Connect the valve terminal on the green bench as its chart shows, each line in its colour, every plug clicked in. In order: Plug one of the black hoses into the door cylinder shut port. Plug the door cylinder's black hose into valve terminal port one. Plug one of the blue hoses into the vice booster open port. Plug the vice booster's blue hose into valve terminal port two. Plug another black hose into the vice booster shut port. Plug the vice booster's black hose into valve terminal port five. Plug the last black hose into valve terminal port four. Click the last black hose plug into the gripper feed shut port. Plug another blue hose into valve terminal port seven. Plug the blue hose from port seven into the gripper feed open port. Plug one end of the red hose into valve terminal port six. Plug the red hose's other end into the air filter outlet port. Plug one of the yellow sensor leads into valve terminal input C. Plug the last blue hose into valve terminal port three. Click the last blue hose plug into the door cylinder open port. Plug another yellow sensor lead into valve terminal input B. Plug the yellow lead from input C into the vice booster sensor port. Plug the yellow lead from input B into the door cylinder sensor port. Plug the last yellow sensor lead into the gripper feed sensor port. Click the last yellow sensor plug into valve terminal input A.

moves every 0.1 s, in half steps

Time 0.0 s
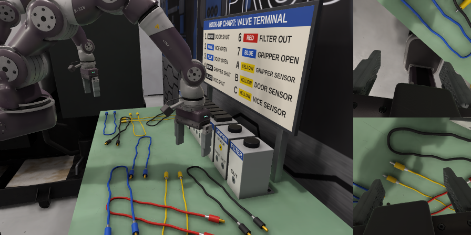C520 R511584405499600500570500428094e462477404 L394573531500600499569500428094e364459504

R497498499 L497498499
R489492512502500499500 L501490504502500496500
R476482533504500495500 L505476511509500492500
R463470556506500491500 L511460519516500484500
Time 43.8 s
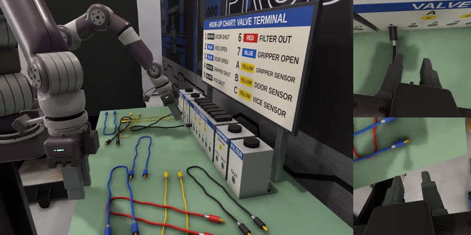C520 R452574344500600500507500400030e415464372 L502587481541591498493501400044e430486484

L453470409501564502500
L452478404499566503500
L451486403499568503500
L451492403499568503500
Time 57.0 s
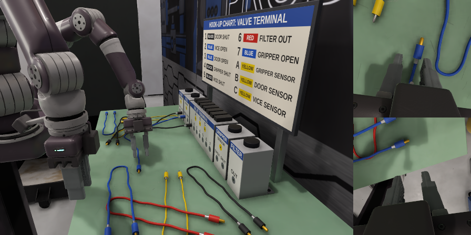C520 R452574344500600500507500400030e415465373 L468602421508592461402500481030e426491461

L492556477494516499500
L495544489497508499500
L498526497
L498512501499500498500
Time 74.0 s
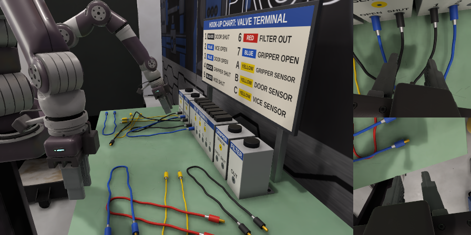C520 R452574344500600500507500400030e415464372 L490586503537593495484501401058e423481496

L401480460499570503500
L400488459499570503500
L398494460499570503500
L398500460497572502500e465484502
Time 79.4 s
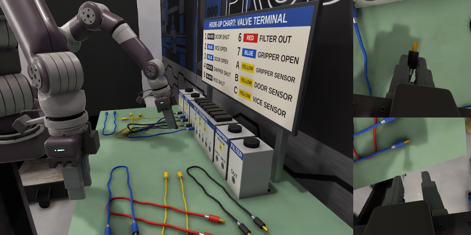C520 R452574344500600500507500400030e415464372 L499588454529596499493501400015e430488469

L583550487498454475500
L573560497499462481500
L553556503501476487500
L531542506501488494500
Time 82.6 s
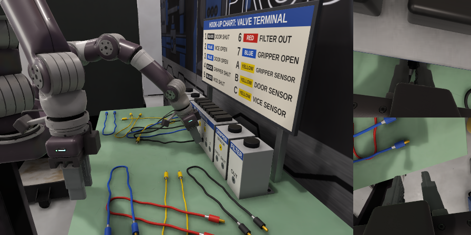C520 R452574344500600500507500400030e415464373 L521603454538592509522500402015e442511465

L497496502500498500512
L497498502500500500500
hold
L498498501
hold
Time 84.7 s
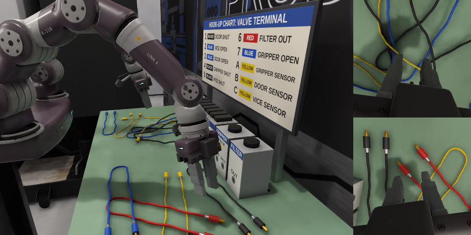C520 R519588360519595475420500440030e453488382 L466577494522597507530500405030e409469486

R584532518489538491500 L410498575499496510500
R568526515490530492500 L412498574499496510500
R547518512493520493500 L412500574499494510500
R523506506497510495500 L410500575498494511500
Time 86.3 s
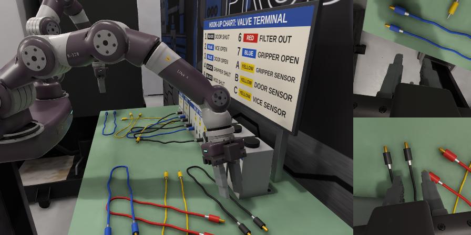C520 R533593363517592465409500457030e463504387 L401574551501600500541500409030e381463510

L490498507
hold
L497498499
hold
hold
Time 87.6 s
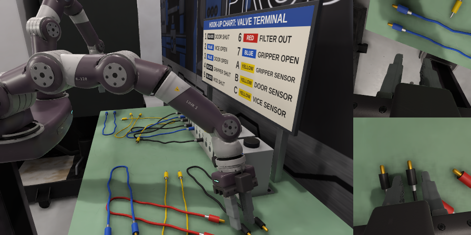C520 R538609354517592464410499456030e469521382 L401574551500600501541501409030e381463510

R498514501
R497508499499500498500
hold
R497502499
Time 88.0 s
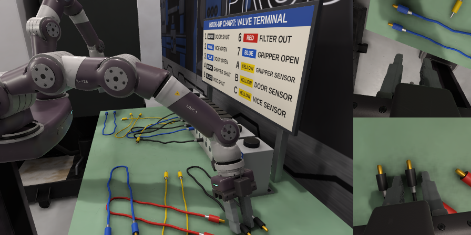C520 R538611354518591463410500456030e469523382 L400574551500600501541501409030e381463510

hold
hold
R498500501
R498498501500500500470
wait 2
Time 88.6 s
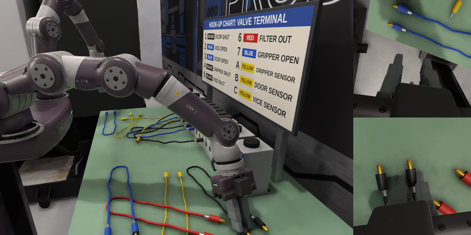C520 R538611354518591463410500456015e469522383 L401574551500600501541501409030e381463510

hold
R498494501
R497472499500498500500
R497446502500496500500
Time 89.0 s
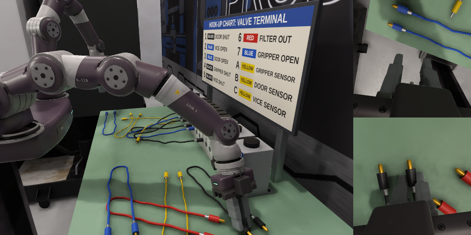C520 R538609355518591463410500456014e468521383 L401574551500600501541501409030e381463510

R486422514500490500500
R471412532500482500500
R451422552501476502500
R438442568501474502500
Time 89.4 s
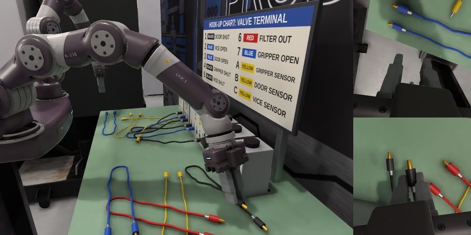C520 R533593361523591466416501445014e462502386 L401574551500600501541501409030e381463510

R430456579501472502500
R429464581501470502500
R434468588502468503500
R440474593501466504500
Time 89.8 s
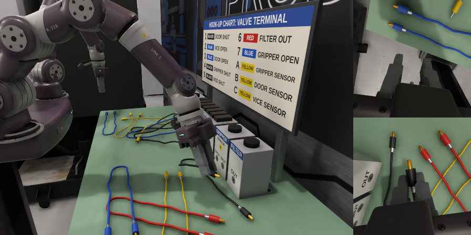C520 R520585375530591470428501430014e449486393 L401574551500600501541501409030e381463510

R447482601499466503500
R459488607501464502500
R467494612502464503500
R472498613502464503500
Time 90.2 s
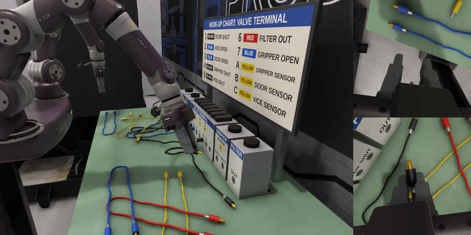C520 R510582400536591479451500413014e441480402 L401574551500600501541501409030e381463510

R477500612503462501500
R479502615503462501500
R482508616503462501500
R489514616501462502500
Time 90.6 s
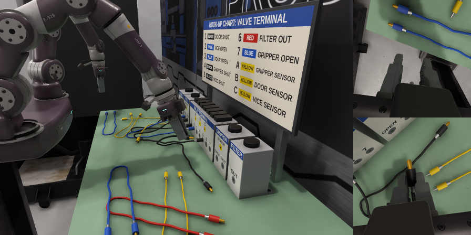C520 R505583424539591490476500403014e438479411 L401574551500600501541501409030e381463510

R495520614503462501500
R499526614503464501500
R503530611502464499500
R508536608502466499500
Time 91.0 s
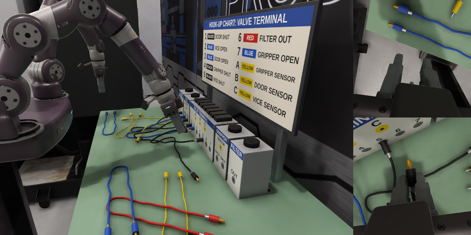C520 R505588448540592500501499400014e440485422 L401574551500600501541501409030e381463510

R517550597502468499500
R526560579502472499500
R530558548502480499500
R525546519
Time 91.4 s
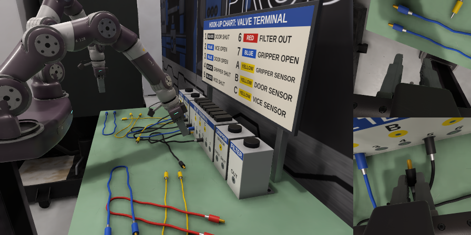C520 R509599464539592507520499402014e446498430 L401574552500600501541500409030e381463510

R514524503502496499500
hold
hold
R499500498
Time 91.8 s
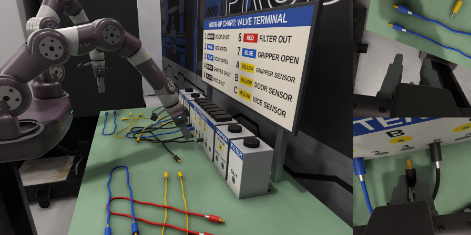C520 R511603465539592509522500403014e448501431 L400574551500600501541500409030e381463510

hold
R509500499
R517498500
R520498501
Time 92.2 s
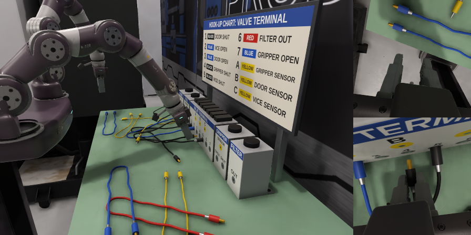C520 R513603465539592509522500402014e449502431 L400574551500600501541500409030e381463510

R516498499
R514496500502500499500
R513496501
R507498500
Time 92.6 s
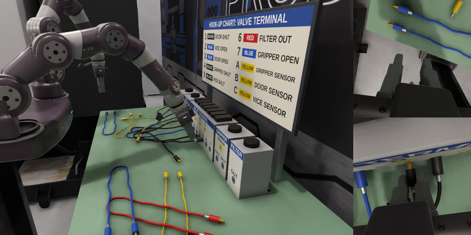C520 R516603466539592509522500402014e451504431 L400574551500600501541500409030e381463510

R504498499
hold
hold
hold
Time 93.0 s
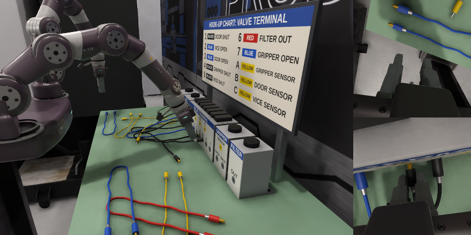C520 R517603466539592509522500402014e451504431 L400574551500600500541500409030e381463510

R510498501
R518500502
R521500503
R521500503
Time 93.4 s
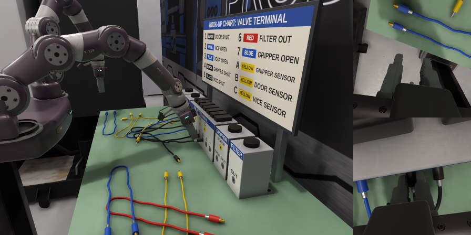C520 R518603466538592509522500402014e452506431 L400574551500600501541500409030e381463510

hold
R513498501
hold
hold
R504498499
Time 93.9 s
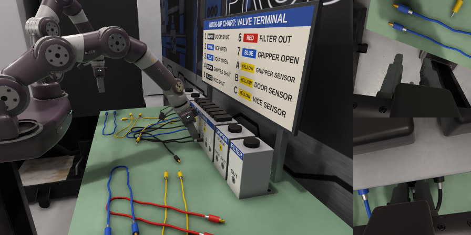C520 R519603466538592509522500402014e452507431 L400574551500600501541500409030e381463510

R496498498
hold
R499498498500500500514
R499498498500500500513
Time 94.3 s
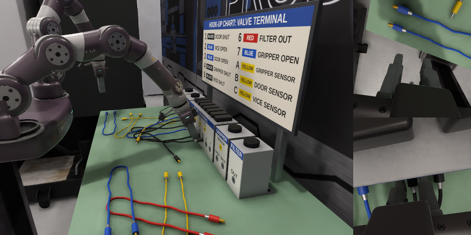C520 R519603466539592509522500402028e452505431 L401574551500600500541500409030e381463510

hold
R499498498
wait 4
R498498497
hold
hold
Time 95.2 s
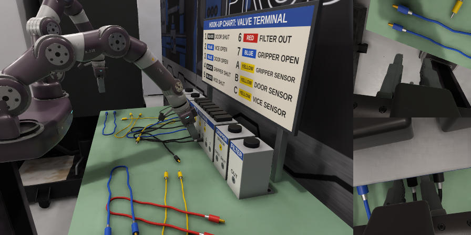C520 R519603466539592509522500402027e452506431 L400574551500600500541500409030e381463510

hold
R487476495500502500503
R472452490500508500500
R456432481500524500500
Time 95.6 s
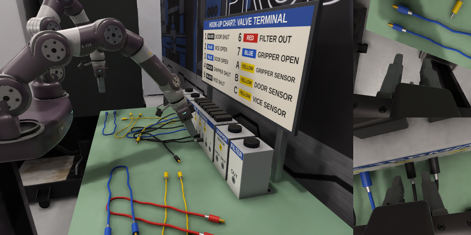C520 R515597465539592507518500402030e449501430 L401574551500600500541500409030e381463510

R449426471501542502500e459428496 Le499500498
R454436464501558502500
R462456461499568503530
R466474460498572501500
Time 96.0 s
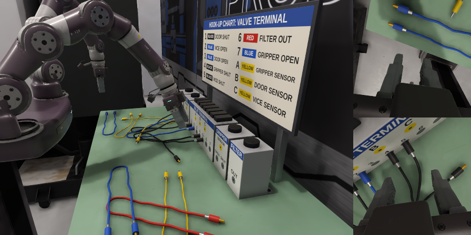C520 R506585458539592491475501403060e442489430 L400574551500600500541500409030e381463510

R464488461498572501500
R462500461499572503500
R460510462499572503500
R460522462498572501500
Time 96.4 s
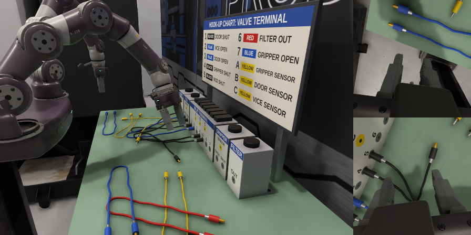C520 R499586450528592473430500428060e440489431 L400574551500600501541500409030e381463510

R462532465500568500500
R469532472500554500500
R477526480501538502500
R488512489500520500500
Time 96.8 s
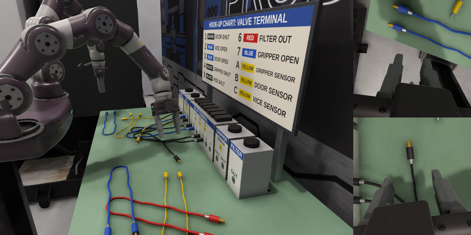C520 R493592445517592465410500457060e442493432 L401574551500600500541500409030e381463510

hold
R498498497
hold
R499500496501500502470
R505510489
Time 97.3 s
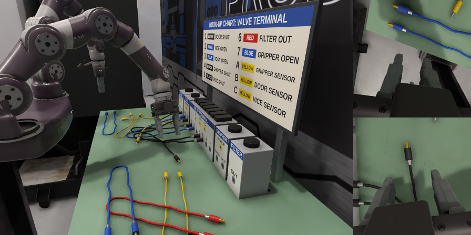C520 R493592445516592465409500458043e443494433 L400574551500600500541500409030e381463510

R512522478500502500500
R515536466499504498500
R519546461
R517556464499502498500
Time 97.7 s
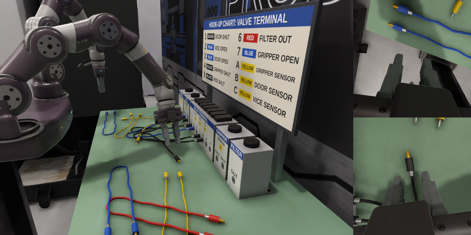C520 R497600439516592464408500460030e447498431 L401574551500600500541500409030e381463510

R511558473
R504544485499500498500
R501528494
R499514498
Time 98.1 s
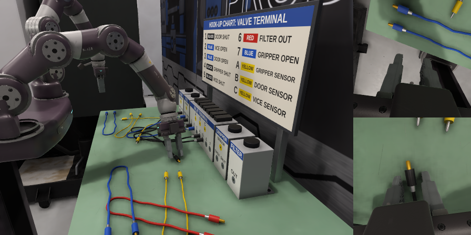C520 R499610436516592463408500461030e450505431 L401574551500600501541500409030e381463510

R499508498
hold
hold
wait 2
R499498498
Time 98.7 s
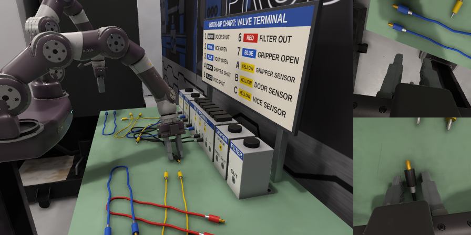C520 R499611436516592463408500461030e451506431 L400574551500600500541500409030e381463510

R498496501500500500470
hold
hold
hold
R499494498
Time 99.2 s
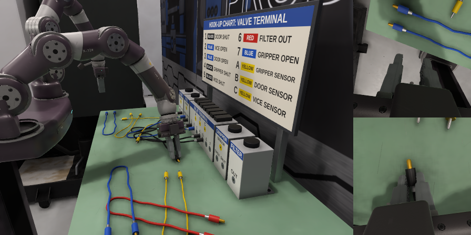C520 R498610436516591463408500461015e451506431 L401574551500600500541500409030e381463510

R499474498507498503500
R497448499516496506500
R491420494524486510500
R482406481525476512500
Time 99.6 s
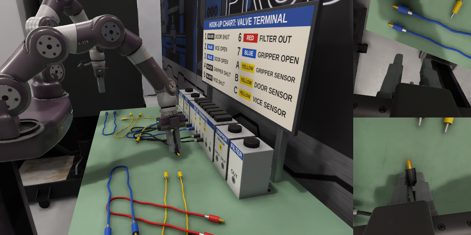C520 R498603436514594470409501458014e448496426 L401574551500600500541500409030e381463510

R470408460519462514500
R465422441512448511500
R470442431506436508500
R483460427501432504500
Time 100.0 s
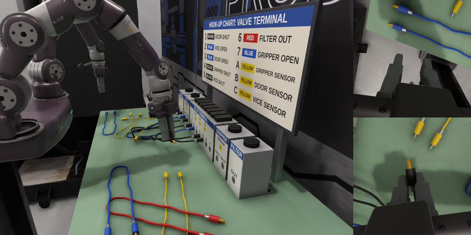C520 R492585426514598488431501427014e440479413 L400574551500600500541500409030e381463510

R500478428498430501500
R519494432499432498500
R545510438497434492500
R570524446494436484500
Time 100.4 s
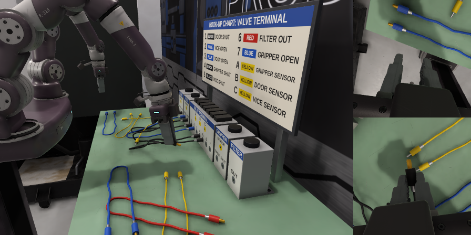C520 R496583412519598496475501403015e439476403 L400574551500600500541500409030e381463510

R589534460494442477500
R596542471498448475500
R594552482500458476500
R583560490501468480500
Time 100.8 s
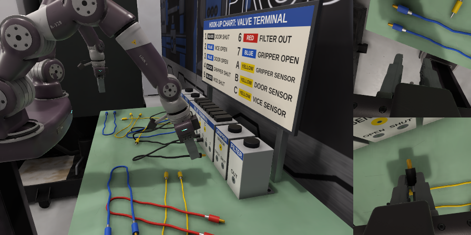C520 R514591406532595504509501400015e451486398 L401574551500600501541500409030e381463510

R558556497501480487500
R533544502501490494500
R515524504
hold
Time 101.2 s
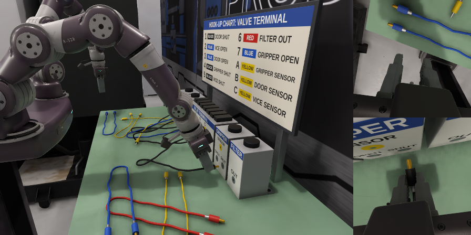C520 R525602406537592509522500402015e458496397 L401574551500600501541501409030e381463510

hold
hold
hold
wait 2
R498500501
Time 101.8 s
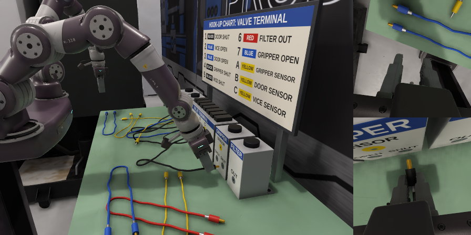C520 R525602406538592509522500402015e458497397 L401574551500600501541501409030e381463510

hold
hold
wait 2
R506496501
R514496503
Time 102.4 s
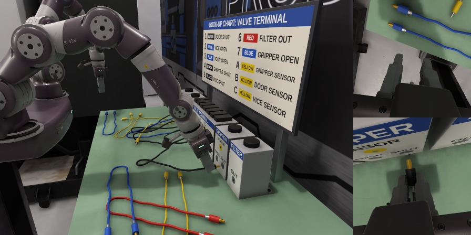C520 R526602407538592509522500402015e458497397 L400574551500600501541501409030e381463510

R517498503
R514500503
R514498503
R514496503
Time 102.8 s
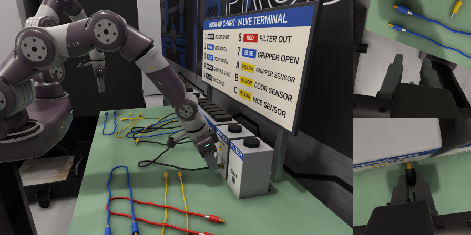C520 R529603408537592509522500402014e460499398 L401574551500600501541500409030e381463510

hold
hold
hold
hold
R510496501
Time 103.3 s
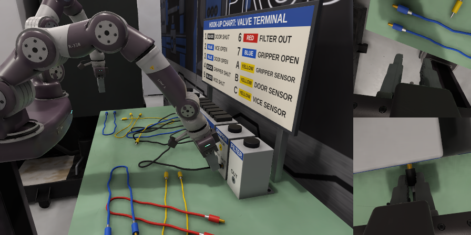C520 R530603408537592509522501402014e460499398 L401574551500600501541501409030e381463510

R519496504
R521496503
R522496504
R518496502
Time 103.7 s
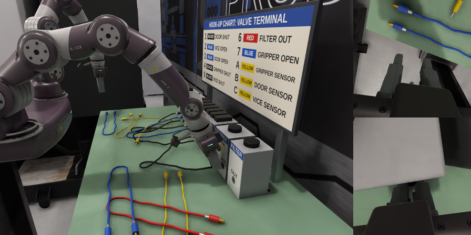C520 R532603408536593509522501402015e461501398 L400574551500600501541500409030e381463510

hold
hold
R504496499
R496496498
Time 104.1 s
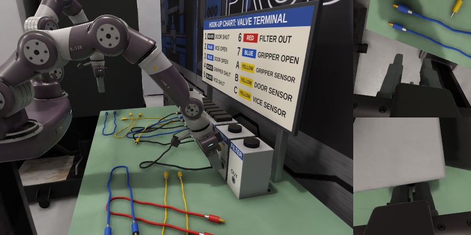C520 R532603408537593509522501402014e461501398 L400574551500600501541500409030e381463510

hold
R499496498499500498514
R499496498500500500513
hold
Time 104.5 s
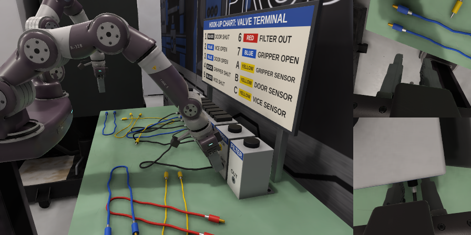C520 R532602408538592509522500402027e461500398 L401574551500600501541500409030e381463510

hold
hold
hold
R486476497500502500500
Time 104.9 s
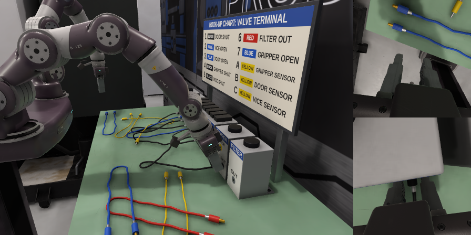C520 R531602408538592509522500402027e461500398 L401574551500600501541501409030e381463510

R470454491500508500503
R449438479500520500500
R432432464500534500500
R420440450500550500500
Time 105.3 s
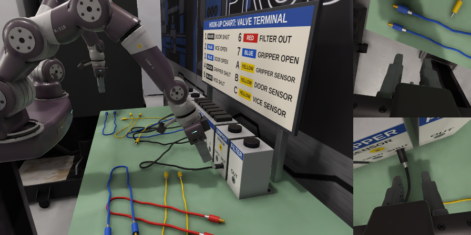C520 R520589403539592502504501400030e452487397 L400574551500600501541500409030e381463510

R415452439500560500530
R412468434499566503500
R408478432499570503500
R407490430499572503500
